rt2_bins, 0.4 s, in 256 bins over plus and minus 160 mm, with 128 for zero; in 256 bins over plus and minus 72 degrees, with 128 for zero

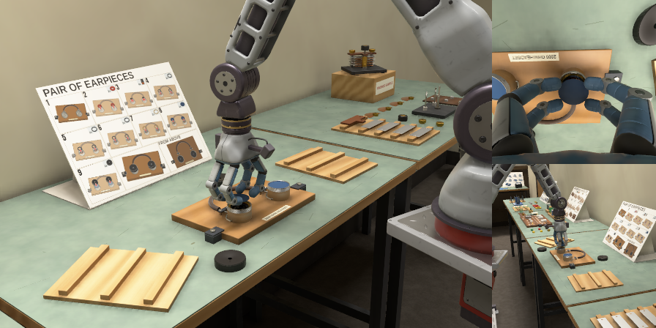R 513 -406 880, 0 0 -100, 94 33 0, 30, tips 19 -24 129, 18 22 129, -18 23 130, -18 -25 131. Camera 1047 502 1336, -49 -80 -34, -85 53 -2

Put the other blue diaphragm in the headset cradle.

0 127 129 119 128 128 128 197 128 128 128 128 128 128 128 128 128 128 128 128
